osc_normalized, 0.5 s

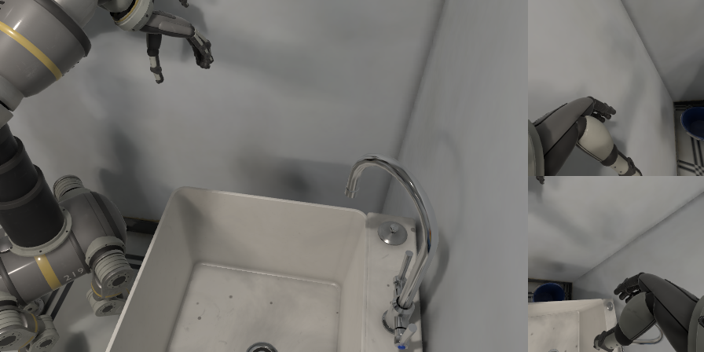R 377 -468 1288, 3 -19 -98, 100 1 2, 66, tips 13 0 105, 18 78 106, 3 78 105, -10 77 102, -24 80 90. L 530 -82 1189, 0 0 -100, -100 0 0, 81, tips 13 10 103, 18 -89 104, 3 -89 105, -11 -90 102, -24 -88 86. Camera 111 -1095 1733, 39 56 -73, 82 -57 0

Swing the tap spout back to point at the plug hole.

[0.310, -0.261, -0.057, -0.231, -0.029, 0.006, -0.31, 0.000, 0.018, 0.002, 0.000, -0.028, 0.000, 0.000, -0.018, 0.000, 0.000, 0.000, 0.000, 0.000, -0.003, -0.001, 0.000, 0.000, 0.000, 0.000, 0.000, 0.000, -1.00, 0.000, 0.000, 0.000, 0.000, 0.000, 0.000, 0.000, 0.000, 0.000, 0.000, 0.000, 0.000, 0.000, 0.000, 0.000]
